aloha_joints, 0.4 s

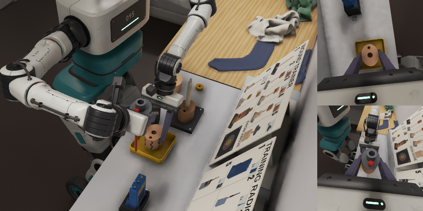R joints -51 117 60 65 155 -105 93, 440 -336 292, -13 76 -64, 99 16 0, 57. L joints 102 -11 -103 75 -75 59 2, 410 -217 66, 5 -34 -94, -99 -14 0, 57. Torso joints 327. Base. Camera 855 -932 1071, -36 60 -72, 83 56 5
[1.787, -0.196, -1.794, 1.311, -1.306, 1.027, 0.035, 0.44, -0.891, 2.049, 1.042, 1.139, 2.699, -1.835, 1.623, 0.45, 0.327, 0.000, 0.000, 0.000]

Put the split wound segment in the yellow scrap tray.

[1.748, -0.202, -1.828, 1.310, -1.336, 0.991, 0.040, 0.55, -0.890, 2.048, 1.042, 1.139, 2.700, -1.836, 1.624, 0.37, 0.328, 0.000, 0.000, 0.000]
